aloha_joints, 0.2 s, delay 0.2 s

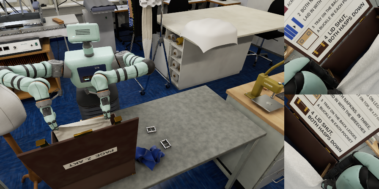R joints 109 72 -84 101 107 -78 71, 566 -203 291, -5 0 -100, 99 13 -5, 0, tips 16 37 103, 19 46 106, 6 39 103. L joints 106 44 -74 100 105 -108 121, 535 40 263, -5 -1 -100, -99 -13 5, 0, tips 12 -30 105, 18 -41 105, 4 -40 105. Torso joints 224. Base. Camera 1250 46 935, -77 20 -61, 27 96 -2
[1.846, 0.776, -1.285, 1.747, 1.826, -1.885, 2.104, 0.00, 0.012, -0.030, 0.105, 0.018, -0.041, 0.105, 0.004, -0.040, 0.105, 1.901, 1.265, -1.460, 1.771, 1.874, -1.368, 1.245, 0.00, 0.016, 0.037, 0.103, 0.019, 0.046, 0.106, 0.006, 0.039, 0.103, 0.224, 0.000, 0.000, 0.000]

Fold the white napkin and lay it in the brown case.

[1.832, 0.773, -1.284, 1.736, 1.799, -1.873, 2.088, 0.00, 0.018, -0.068, 0.082, 0.015, -0.016, 0.090, 0.005, -0.028, 0.097, 1.888, 1.250, -1.460, 1.751, 1.860, -1.356, 1.235, 0.00, 0.018, 0.068, 0.083, 0.016, 0.019, 0.091, 0.004, 0.032, 0.099, 0.224, 0.000, 0.000, 0.000]
